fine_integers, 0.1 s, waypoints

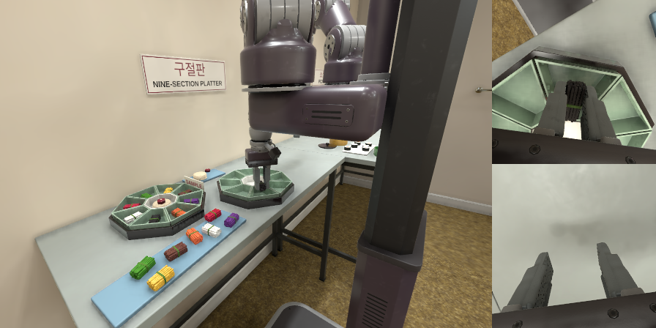R 302 -401 154, 0 -1 -100, -12 99 -1, 55. L 227 10 64, 0 0 -100, 62 79 0, 22. Base. Camera -167 553 372, 61 -72 -33, -77 -63 -4
30169,-40090,15443,-1860,31323,-112,5483,22694,1049,6431,10251,29695,-76,2166,0,0,0

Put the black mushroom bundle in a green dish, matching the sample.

30154,-40099,15440,-1667,31265,9,5483,22724,1127,5001,10178,29694,-58,2086,0,-72,-3
